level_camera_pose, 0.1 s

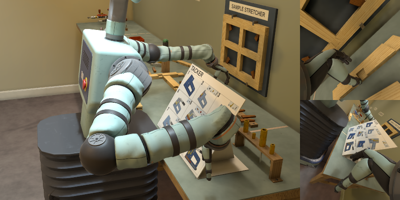R 159 553 874, 0 100 0, 6 0 100, 81, tips 13 -10 103, 18 89 104, 3 90 105. L 370 639 1811, 0 100 0, -93 0 -36, 56, tips 12 -5 105, 18 -74 105, 3 -74 106. Base. Camera 693, 0 37 93, 100 0 0
R540638468500600500506500600081t500500500i500500500m500500500 L593660703500600500407500464056t500500500i500500500m500500500 B500500500

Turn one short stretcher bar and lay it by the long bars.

L593665703500600501406500465056m500501500
